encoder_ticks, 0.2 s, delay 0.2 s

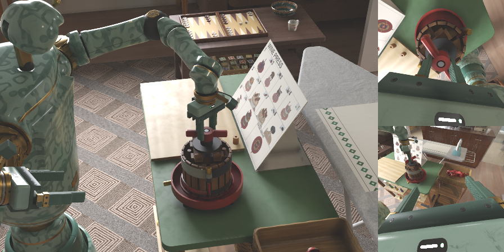R joints 8 56 78 136 -105 121 -53, 298 -379 451, 77 51 -38, 61 -75 26, 110. L joints 112 24 -102 85 -109 101 -13, 544 109 226, 0 0 -100, -65 -76 0, 39. Torso joints 282. Base. Camera 636 -1128 1172, -9 80 -60, 100 10 -3
2144,2683,2932,3594,854,3420,1450,110,3323,2320,887,3015,803,3199,1902,39,282,0,0,2048

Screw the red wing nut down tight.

2144,2683,2932,3594,854,3420,1450,110,3323,2321,887,3014,803,3200,1906,60,282,0,0,2048
